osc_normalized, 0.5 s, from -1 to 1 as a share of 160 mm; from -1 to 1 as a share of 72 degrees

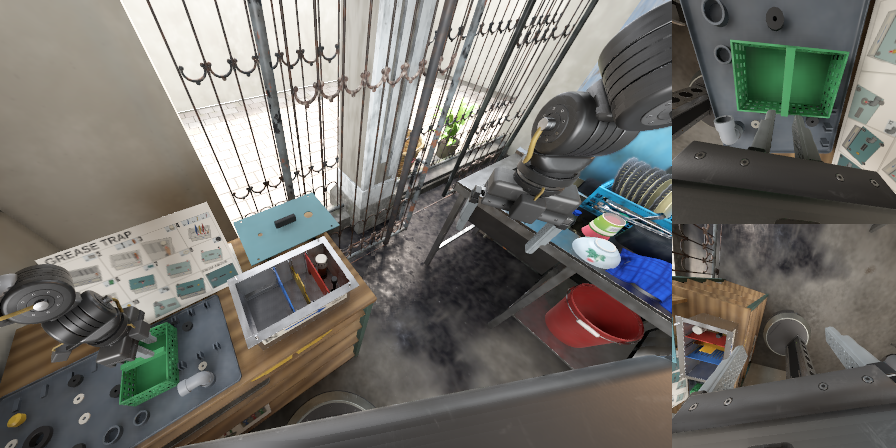R 358 -350 431, 0 0 -100, -58 -81 0, 110. L 359 437 119, 0 -1 -100, 98 18 0, 25. Base. Camera 127 -11 769, 66 -10 -74, -15 -99 0

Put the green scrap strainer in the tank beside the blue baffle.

[0.000, 0.000, 0.000, 0.000, 0.000, 0.000, -1.00, -0.054, 0.165, -0.057, 0.004, -0.001, 0.077, 0.55, 0.000, 0.000, 0.000]
